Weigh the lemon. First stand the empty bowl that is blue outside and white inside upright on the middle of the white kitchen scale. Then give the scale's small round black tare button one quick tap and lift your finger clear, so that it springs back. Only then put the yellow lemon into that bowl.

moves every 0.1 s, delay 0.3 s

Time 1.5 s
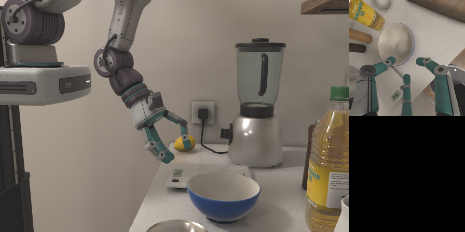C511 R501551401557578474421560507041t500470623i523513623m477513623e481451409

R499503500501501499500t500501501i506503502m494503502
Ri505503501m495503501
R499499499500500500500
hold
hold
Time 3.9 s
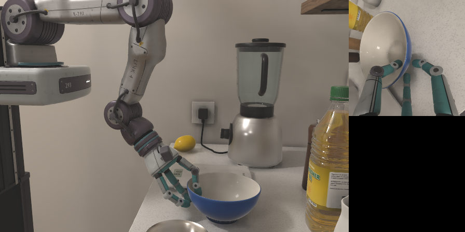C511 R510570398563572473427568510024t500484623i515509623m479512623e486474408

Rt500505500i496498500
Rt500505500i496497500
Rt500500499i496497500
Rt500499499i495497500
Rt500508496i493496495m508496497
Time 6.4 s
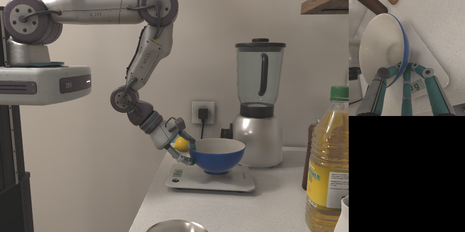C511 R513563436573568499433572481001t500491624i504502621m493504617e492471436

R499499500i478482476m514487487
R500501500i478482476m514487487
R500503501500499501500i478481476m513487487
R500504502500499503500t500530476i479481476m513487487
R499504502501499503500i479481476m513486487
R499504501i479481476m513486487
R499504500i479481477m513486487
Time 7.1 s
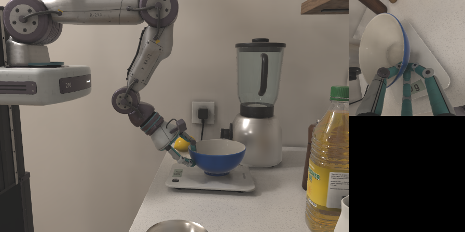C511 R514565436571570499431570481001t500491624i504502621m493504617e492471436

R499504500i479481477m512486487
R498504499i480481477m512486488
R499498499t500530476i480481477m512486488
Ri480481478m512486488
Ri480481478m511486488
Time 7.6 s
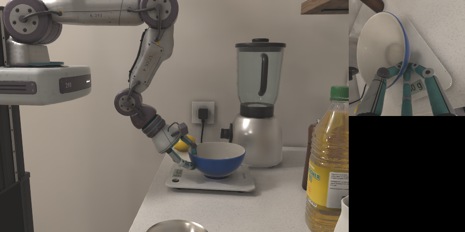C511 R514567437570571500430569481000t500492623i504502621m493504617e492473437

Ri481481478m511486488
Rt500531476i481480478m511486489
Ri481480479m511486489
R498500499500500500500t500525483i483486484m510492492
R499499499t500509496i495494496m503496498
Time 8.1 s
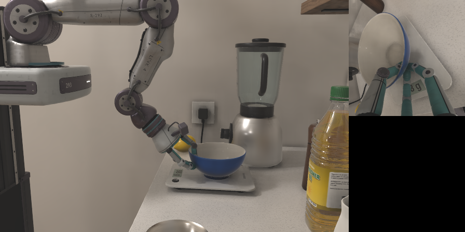C511 R514566437570571500430569481001t500491624i504502621m493504617e492472437

R499498500t500499500i501501500m499501500
Rt500497499i503502500m497502500
Rt500496499i505503500m495503500
Rt500483499i517510501m484509504
Rm486508505
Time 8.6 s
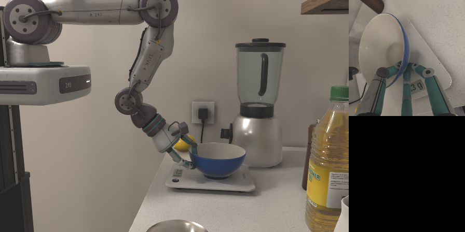C511 R514566437570571500430569481005t500488624i506503621m492505617e492471437

Rt500490499i512507501m491505504
Rt500498500i505503501
Rt500501500m499500501
hold
hold
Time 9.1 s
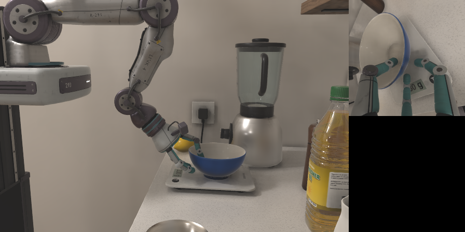C511 R514566437570571500430569481037t500473623i521512622m478512622e492471437

hold
R496492498500500501500
R492484496500501502500
R486476494500501502500
R481476493500502503500
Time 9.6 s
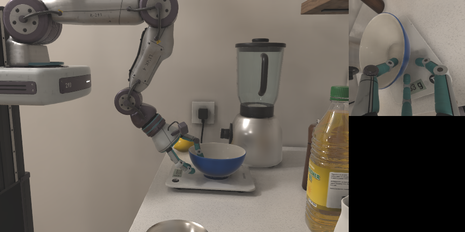C511 R514565437570572500430568481038t500474623i522513623m478513623e492470437

R477491489500503506500
R478510486500505508500
R485522487500504507500
R492523492500502504500
R497517495500501502500
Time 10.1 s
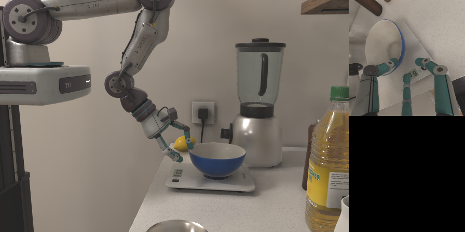C511 R504560433564577497424562484037t500474623i522513623m478513623e491464434

R498510497
R499504498
R498501499500500501500
hold
hold
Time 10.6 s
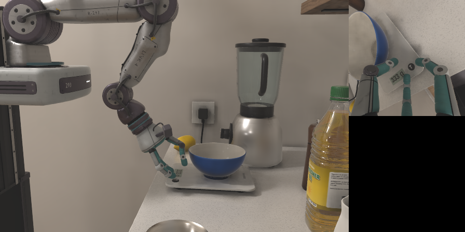C511 R502567431560580495421559486037t500474623i522513623m478513623e492470432

hold
Rt500503501i500500501m500500501
Rt500516501i495497502m503498504
Rt500533498i496498506m506497506
Rt500545488i492495506m505497507
Rt500538485m508496503
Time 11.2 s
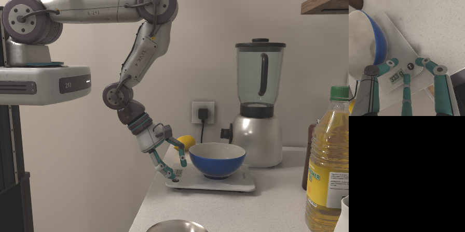C511 R502567431560580495420559486034t500479624i521512624m478513624e492470432

Rm506497501
Ri496498500m504498500
Rt500502498i497498499m502499500
Rt500496503i496498494m508495492
Rt500485509i496498480m506497480
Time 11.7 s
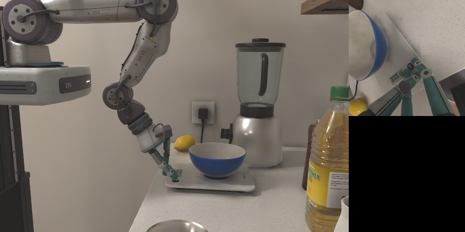C511 R502567431560580495420559486027t500527611i514508630m485509630e492470432

Rt500475513i499499467m500500467
Rt500481509i506503469m494504471
Rt500484508
Rt500487507i501500489m501499486
Rt500493503i502501497m497502497
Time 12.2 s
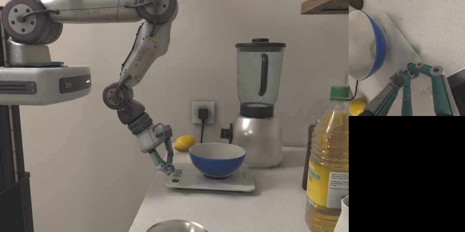C511 R502567431560580495420559486017t500518614i512507605m488507605e492470432

Ri501501498m498501497
R499501499
R499503500
R499505500t500499500
R499505500
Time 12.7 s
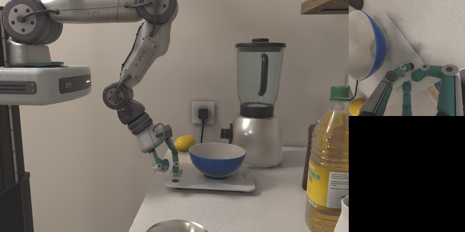C511 R502567431560580495420559486008t500501623i514508591m487508591e492470432

R499505500
R499505501500499500500
R499505501
R499505500
R499505499
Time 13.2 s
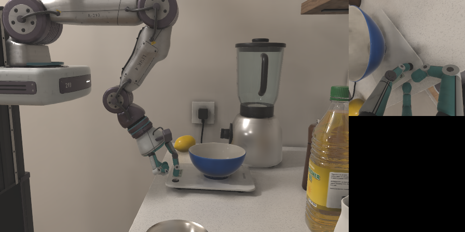C511 R502570432560580496420559486008t500500623i514508591m486508591e492473432

R499505498
R499505498
R499505499
R499506499
R500500499
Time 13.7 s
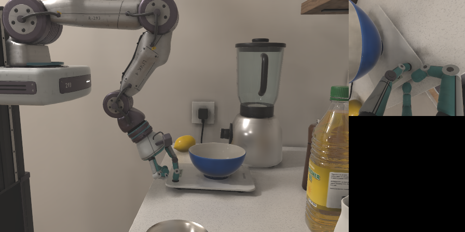C511 R502573432560580496420559485008t500500623i514508591m486508591e492476432

Rt500502499
hold
R500500499t500502499
hold
hold
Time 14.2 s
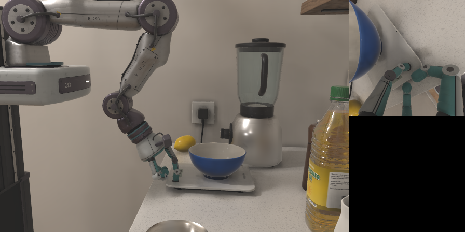C511 R502573432560580496420559485008t500500623i514508591m486508591e492476432

R499489499
R499479499
R500473499
R499474499t500499500
R499479499
R499485499
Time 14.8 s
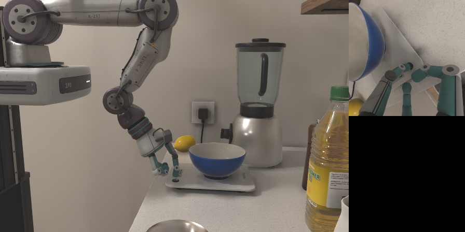C511 R502566432560580496420559485008t500501623i514508591m486508591e492469432

R500492499
hold
hold
hold
hold
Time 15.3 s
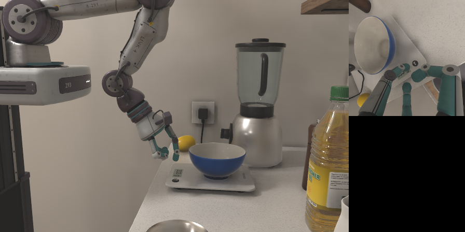C511 R502560432560580496420559485008t500500623i514508591m486508591e490462433

hold
R499500498
hold
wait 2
Rt500497502i501500503m499501504
Rt500480506i507504517m493504518
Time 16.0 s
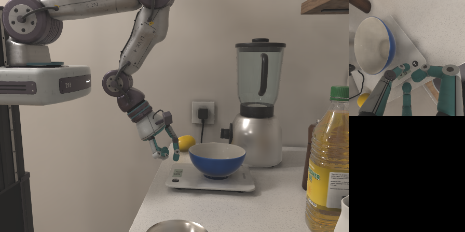C511 R502560432560580496420559485008t500500623i514508591m486508591e491462432

Rt500460507i524514531m476514531
Rt500446501i536521528m464521528
Rt500453495i538522514m462522514
Rt500470493
Rt500486495
hold
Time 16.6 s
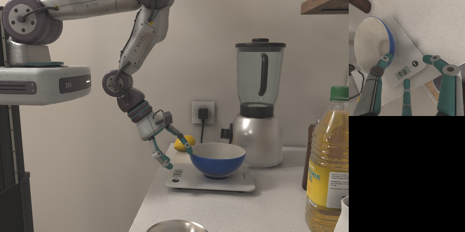C511 R502560432560580496420559485108t500440627i553530625m447530625e491462432

hold
R499498508500497499500t500510500i490494500m510494500
R500496519500493499500t500513500
R500494532500489499500t500512500i491495499m508495499
R501492542500486499500t500507499i492495499m508496499
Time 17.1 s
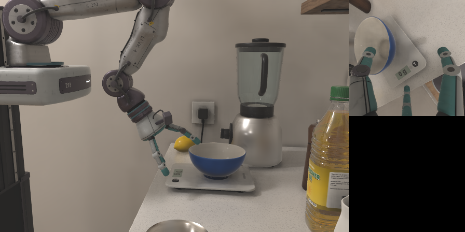C511 R502560433560580497421559484117t500434624i556533624m444533624e491462433

R500492551501483499500t500505499i497498499m503499499
R500492557501481499500t500504500i496498500m503498500
R501493560501480499500t500498501i494497501m505497501
R501495560501481498500t500509501i480488499m520489499
R500496560501482498500t500501500i495497500m504498500
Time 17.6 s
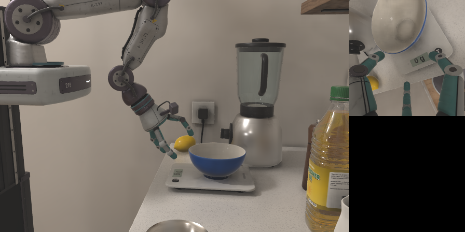C511 R503556458560579514429560463089t500449623i544525623m455526623e488458451

R500497561501483499500t500515499i486492498m515491498
R501497560501484499500t500497499i510506500m491505500
R501498557501486499500
R500500547501489499500t500493500
R499500536501492499500
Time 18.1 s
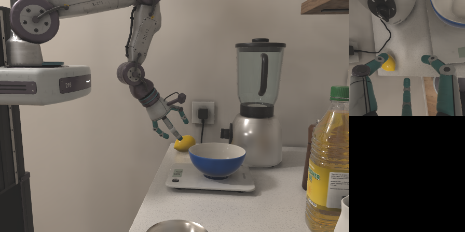C511 R505554485555578531443562446064t500457623i531518623m468518623e479454471

R499500523501495499500
R499500512501497500500
R499500504
hold
R500499499
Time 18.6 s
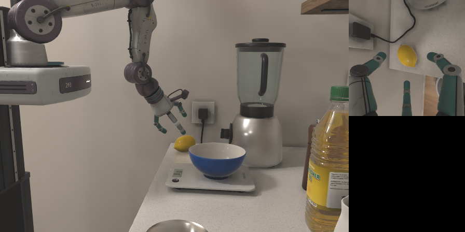C511 R505554502552577538452563439085t500450623i542524623m458524623e474454479

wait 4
R501500498
hold
hold
hold
R502505501
R505511504499499501500
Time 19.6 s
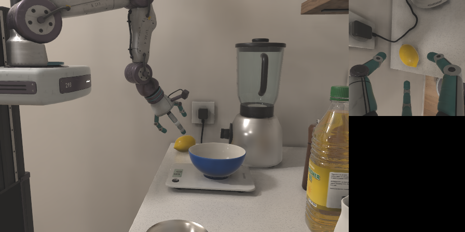C511 R505555503551577539452563439085t500450623i542524623m458524623e474454479

R508517507
R510521509499499501500
R510523510
R511523509500500501500
R510519507
R508515505500500500500t500507500i495497500m504497500
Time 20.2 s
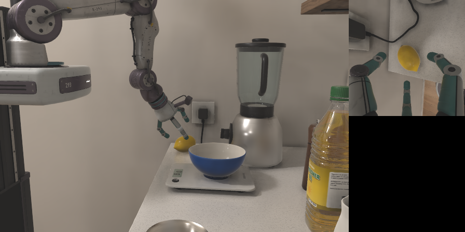C511 R508562506550578538451561438085t500450623i542524623m458524623e476462481

R505509502t500513500i490494500m510494500
R503506500i490494500
Rt500507500i490494500m510494500
Rt500509500i490494500m498501500
Rt500501500i498499500m502499500
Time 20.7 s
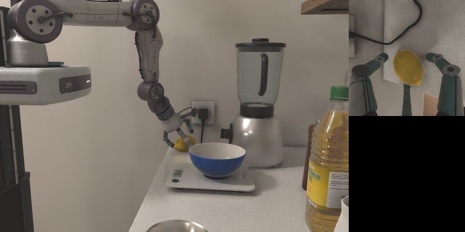C511 R513571510549578538451561438066t500461623i535520623m465520624e477470482

Rt500505499i492495498m510494498
R500500499t500512496i483491494m519489494
Rt500517494i478487491m523487492
Rt500516495m521488493
hold
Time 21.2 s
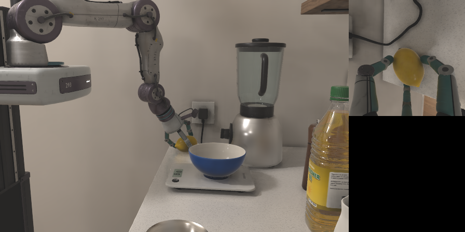C511 R513571510549578538451561438058t500465623i530518623m468519623e477470482

Rt500514496
R500495496i480488493
R501488492500501500500i480488493
R503479486500503500500
R505470480500504500500
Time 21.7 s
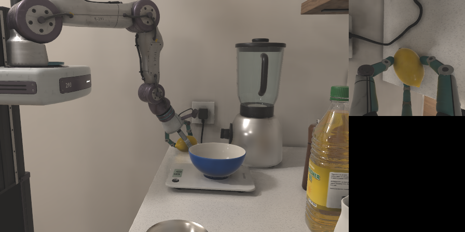C511 R513570510549578538451561438054t500467622i529517623m469518623e477470482

R507463474500506500500
R508460468500507501500
R510461463500509501500
R511466457499510501500i480487493
R513473453499512502500i480487493
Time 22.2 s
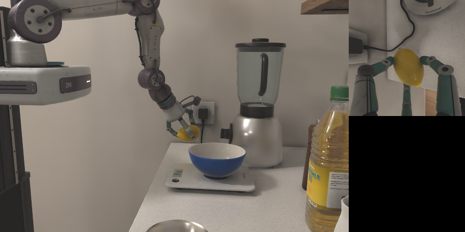C511 R515556500552579534446561442054t500467622i529517623m469518623e477455475

R514480449499513503500i480487493
R515487446499514503500i480487492
R515493444498514503500i480487492
R515497443498514504500i480487492
R515499443498515505500i480487492
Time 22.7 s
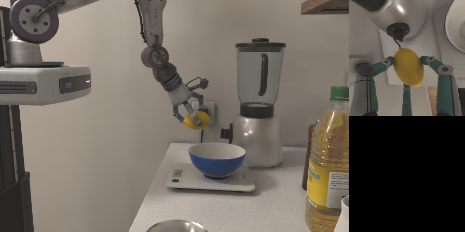C511 R521544478555581521433558454054t500467622i529517623m469518623e478442461

R514503445499515506500i480486492
R514507447499514507500i480486492
R511512455498511508500i481486492
R508515466499507509500i481486492m520489493
R504514479499504507500i481486492
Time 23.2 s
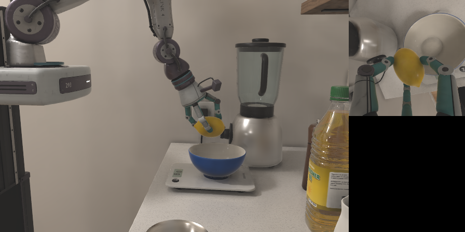C511 R528545452550586507418550471054t500467622i529517623m469518623e482441446

R501509488500502505500i481486492m520489493
R500504494500501502500i481486493m520490494
Ri481486493m520490494
R499500498i481486492m520490494
R499499498500500500500i481486492m520490494
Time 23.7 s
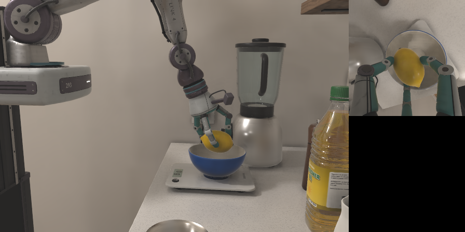C511 R530551443541591502412540476054t500467622i529517623m469518623e485446440

Ri481486492m520490493
Ri481485492m520490493
Ri481485492m520490494
Ri481485492m520490494
R498499499i481485492m520490494
R497499499i481485492m520490494
Ri481485492m520490494
Ri481485492m520490494
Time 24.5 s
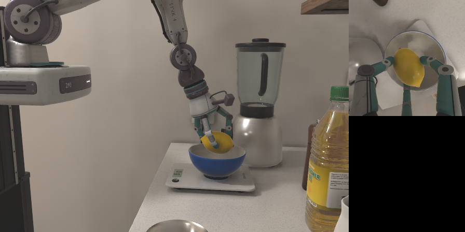C511 R530551442541591502411540476054t500467622i529517623m470518623e485446440

Ri481485492m520490494
Ri481485492m520490494
R499500499i481485492m520490494
R501506499500500502500i481484492m520490494
R502513499500500504500i481484492m520490494
R504519499500500505500i481484492m520490494
R504523499500500505500i481484492m520490494
R503521499500500504500i481484492m520491494
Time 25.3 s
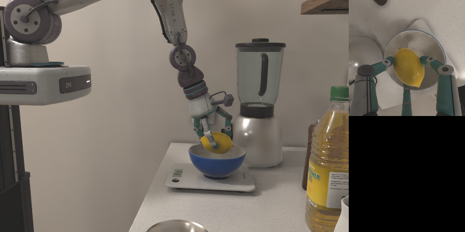C511 R530552443539592502411539476054t500467622i529517623m470518623e486448440

R501517498i481484492m520491494
R499510498i481484492m520491494
R499506499500500500500t500511497i485488494m515493496
R499503499t500504499i495496499m505498499
Rt500499500i501500500m499500500
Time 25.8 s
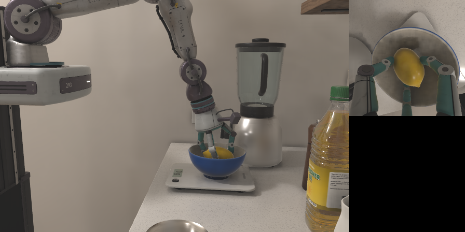C511 R532563443533594501408532476054t500467622i529517623m470518623e489457440

Rt500497500i502501500m497501500
Rt500496500i503502500m497502500
hold
Ri502501500m498501500
hold
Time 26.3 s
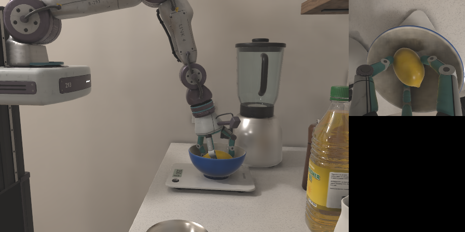C511 R532564443533594501408532476060t500464622i532518623m467519623e490458440

hold
hold
R498494499500500499500
R497487499
R496477499500500498500
